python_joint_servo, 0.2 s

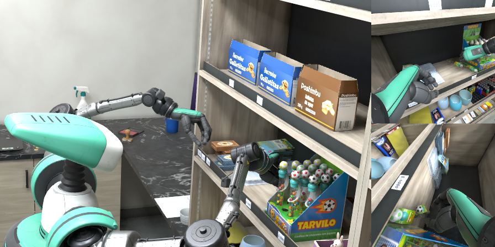R joints 108 37 -77 90 71 -59 -31, 634 -80 68, 73 -25 -63, 31 95 -1, 18, tips 15 24 125, 15 70 125, 6 43 74, -10 40 66, -21 39 60. L joints -8 109 44 112 118 -46 38, 472 196 123, 20 -56 -81, -95 10 -30, 5, tips 15 -37 125, 21 -57 125, 4 -57 125, -13 -57 122, -28 -60 109. Torso joints 294. Base. Camera -201 -1465 745, 33 89 -30, 94 -33 5
right.servo_j([1.892, 0.639, -1.352, 1.563, 1.247, -1.035, -0.534])
right.gripper.move(0.018)
right.move_thumb(0.015, 0.024, 0.125)
right.move_index(0.015, 0.070, 0.125)
right.move_middle(0.006, 0.043, 0.074)
right.move_ring(-0.010, 0.040, 0.066)
right.move_little(-0.021, 0.039, 0.060)
left.servo_j([-0.145, 1.904, 0.761, 1.960, 2.054, -0.808, 0.659])
left.gripper.move(0.005)
left.move_thumb(0.015, -0.037, 0.125)
left.move_index(0.021, -0.057, 0.125)
left.move_middle(0.004, -0.057, 0.125)
left.move_ring(-0.013, -0.057, 0.122)
left.move_little(-0.028, -0.060, 0.109)
torso.move(0.294)
base.move(0.000, 0.000, 0.000)

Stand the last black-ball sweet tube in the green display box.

right.servo_j([1.886, 0.644, -1.354, 1.568, 1.239, -1.028, -0.532])
right.move_ring(-0.010, 0.040, 0.065)
left.servo_j([-0.144, 1.903, 0.761, 1.961, 2.054, -0.809, 0.659])
left.move_thumb(0.015, -0.037, 0.124)
left.move_little(-0.028, -0.059, 0.109)
